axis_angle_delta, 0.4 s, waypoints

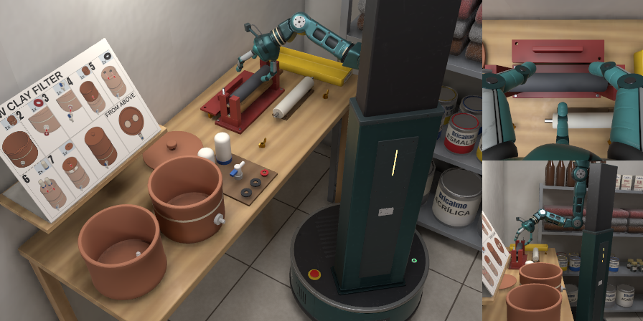R 311 342 942, 35 39 -85, 36 -90 -27, 89, tips 0 -53 153, 46 26 153, -45 26 153. Base. Camera -1302 530 2021, 73 -6 -68, -13 -99 -6

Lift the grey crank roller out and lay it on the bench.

position: 1.2 1.3 -6.1; rotation: -0.87 0.50 -0.02 0.2; thumb: 0.0 0.0 0.0; index: 0.1 0.0 0.0; middle: 0.1 0.0 0.0
base: 0.0 0.0 0.0
